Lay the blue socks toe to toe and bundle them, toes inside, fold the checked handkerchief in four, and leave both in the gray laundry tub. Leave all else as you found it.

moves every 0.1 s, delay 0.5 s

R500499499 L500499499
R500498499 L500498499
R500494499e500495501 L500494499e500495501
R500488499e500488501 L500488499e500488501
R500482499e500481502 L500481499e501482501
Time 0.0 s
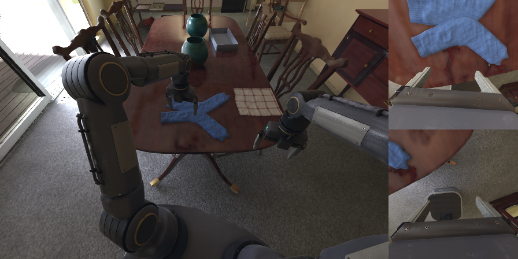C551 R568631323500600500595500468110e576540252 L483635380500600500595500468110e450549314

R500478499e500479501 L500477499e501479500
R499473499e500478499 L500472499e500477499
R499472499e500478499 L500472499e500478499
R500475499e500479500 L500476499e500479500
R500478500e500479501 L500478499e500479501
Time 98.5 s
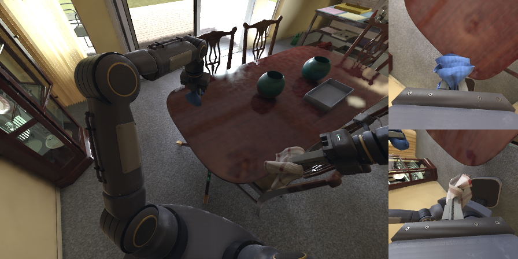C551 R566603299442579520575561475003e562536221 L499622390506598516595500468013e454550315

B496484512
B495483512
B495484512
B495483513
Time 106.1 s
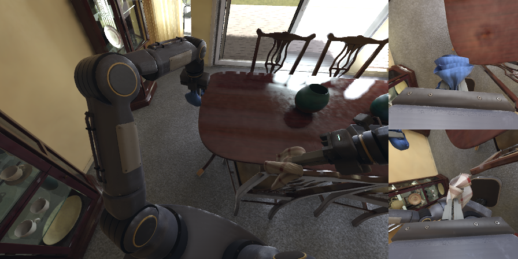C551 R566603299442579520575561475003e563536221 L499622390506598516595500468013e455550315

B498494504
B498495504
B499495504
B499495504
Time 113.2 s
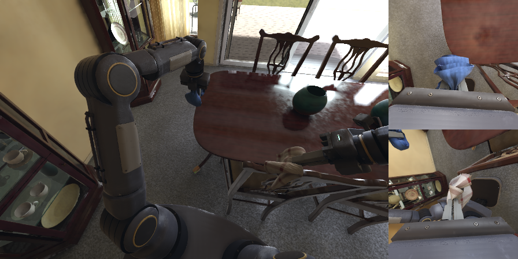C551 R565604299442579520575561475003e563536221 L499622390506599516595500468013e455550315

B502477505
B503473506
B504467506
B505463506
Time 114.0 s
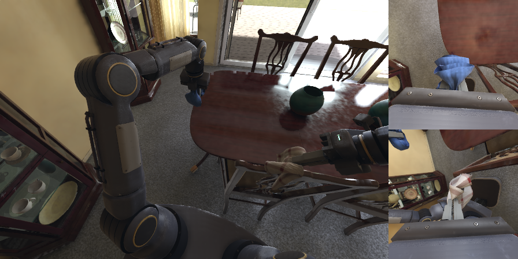C551 R566603299442579520575561475003e564536221 L499622390506598516595500468013e455550315

B507442511
B508438512
B508437512
B509432513
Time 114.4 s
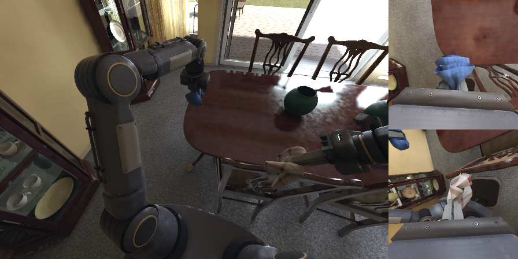C551 R566603299442579520575561475003e564536221 L499622390506598516595500468013e455550315

B508431513
B509426514
B509427514
B510426514
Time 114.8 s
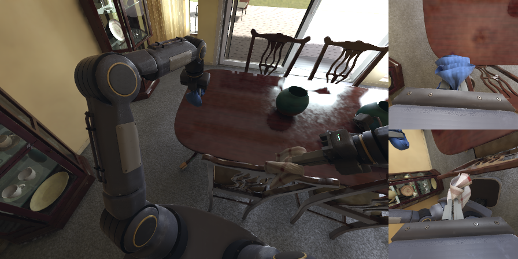C551 R565604299442579520575561475003e563536221 L499622390506598516595500468013e455550315

B510423515
B510423514
B510421515
B510421515
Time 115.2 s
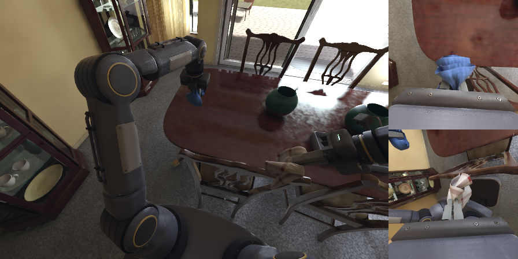C551 R566603299442579520575561475003e563536221 L499622390506598516595500468013e455550315

B510420516
B510421515
B510421515
B510423514
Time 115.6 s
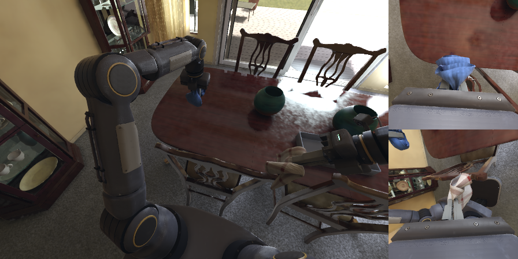C551 R566603299442579520575561475003e563536221 L499622390506598516595500468013e455550315

B510423514
B509426514
B509426514
B509431513
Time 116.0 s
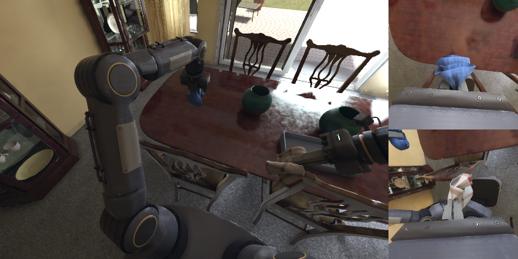C551 R566603299442579520575561475003e563536221 L499622390506598516595500468013e455550315

B509432513
B508435513
B508440512
B507442511
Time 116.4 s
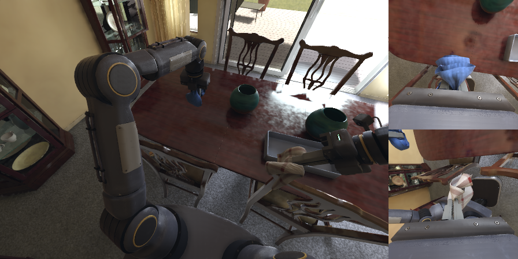C551 R566603299442579520575561475003e564536221 L499622390506599516595500468013e455550315

B507446510
B506449509
B506453509
B505457508
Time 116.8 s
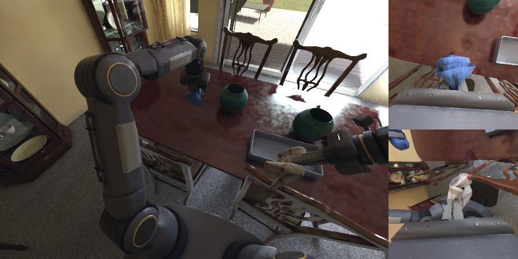C551 R565604299442579520575562475003e563536221 L499622390505599516595500468013e454550315

B505462507
B504467506
B503472506
B503477505
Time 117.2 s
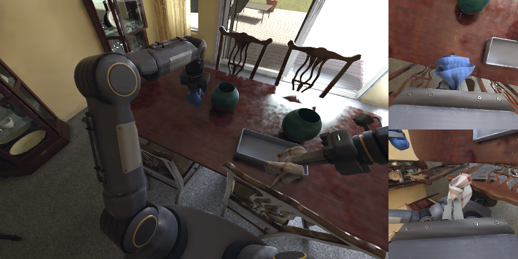C551 R565603299442579520575561475003e563536221 L499622390506598516595500468013e455550315

B502482503
B502487502
B501491502
hold
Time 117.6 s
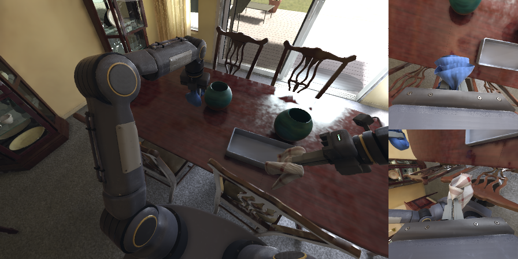C551 R565604299442579520575562475003e563536221 L499622390505598516595500468013e454550315

hold
hold
hold
hold
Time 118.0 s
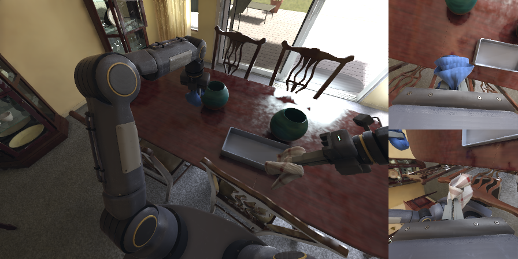C551 R565604299442579520575561475003e563536221 L499622390505599516595500468013e454550315

hold
hold
hold
hold
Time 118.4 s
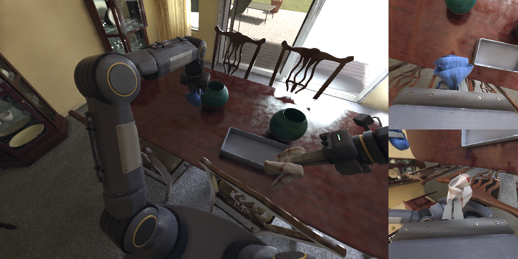C551 R566603299442579520575561475003e563536221 L499622390506598516595500468013e455550315

hold
hold
hold
hold
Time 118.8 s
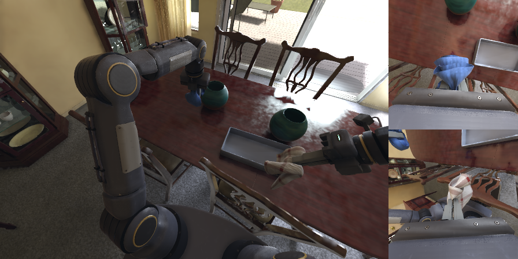C551 R566603299442579520575561475003e563536221 L499622390506598516595500468013e455550315

hold
hold
hold
hold
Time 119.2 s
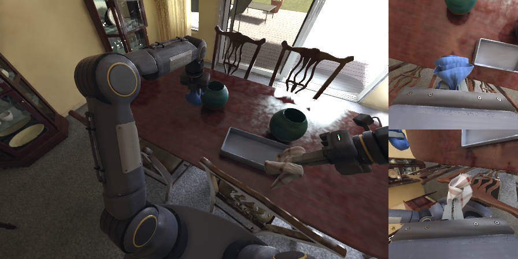C551 R566603299442579520575561475003e563536221 L499622390506598516595500468013e455550315

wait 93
R500500500
R505501508501501500500
R512503520503503500500
R521506536505505501500
R527509548507506501500
R530511556508507501500
R530513559508507501500
R524514554506506502500
R517517548505504502500
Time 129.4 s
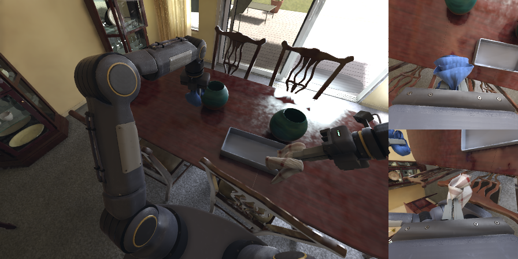C551 R569605305442578523574562474003e569537222 L499622390506598516595500468013e455550315

R508521542503502502500
R503525537
R499532536500500502500
R496537536499499503500
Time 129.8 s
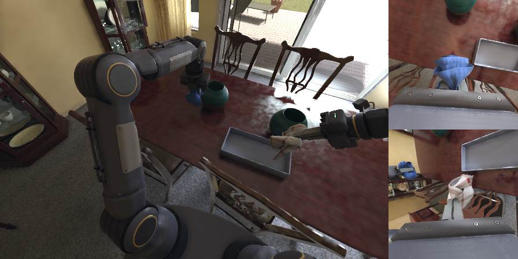C551 R581609327443574536570566474003e594546230 L499622390506598516595500468013e455550315

R494543536499499504500e520539543
R493546535499499503500e516541542
R493550532498499504500
R493551530498498504500
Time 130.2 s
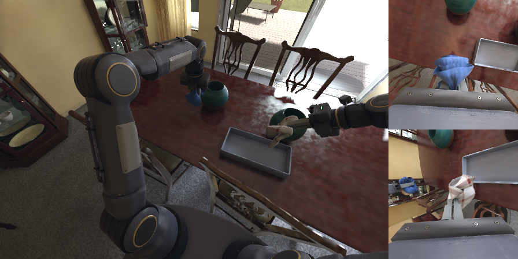C551 R584619345442571539568569475003e608557244 L499622390506598516595500468013e454550315

R494552527498498504500
R495554525498499504500
R497553519499499503500
R500551514500499503500
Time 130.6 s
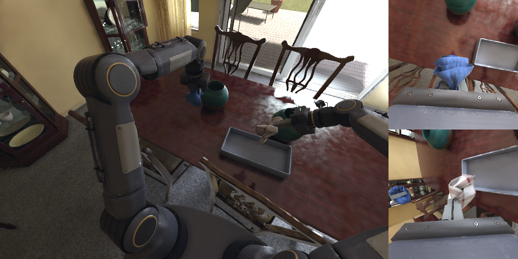C551 R582637360437569536564572474003e616572261 L499622390506598516595500468013e454550314

R503551507501500503500
R506551502501500503500
R510548496501500502500
R513542493
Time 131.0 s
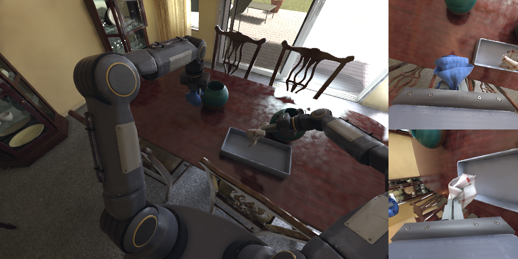C551 R580659371432566532560575473003e618590277 L499622390506598516595500468013e454550314

R517533490500501499500
R521525489499501496500
R525520488497500493500
R526518487496500491500
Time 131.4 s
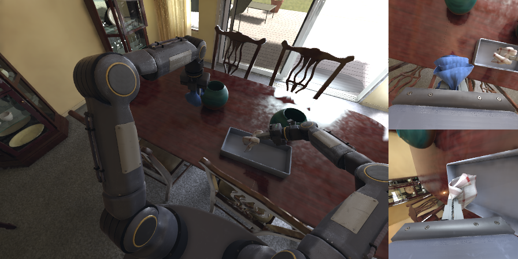C551 R581680374429563532557578474003e618608284 L499622390506598516595500468013e454550314

R527520487495500488500
R527521487494500485500e498496503
R525519489493500484500
R524518488492500483500
